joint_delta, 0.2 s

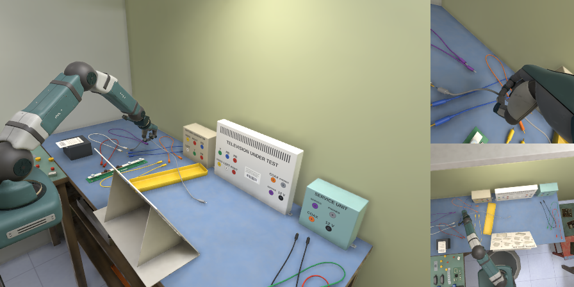R joints -24 52 81 9 16, 689 306 89, -3 17 -98, 98 19 0, 0, tips 18 38 107, 19 52 108, 7 44 67. Torso joints 623. Base. Camera -24 -836 720, 66 62 -43, 70 -71 5

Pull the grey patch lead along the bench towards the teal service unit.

R483455495552486500t500504498i501496498m500500499 B500500500
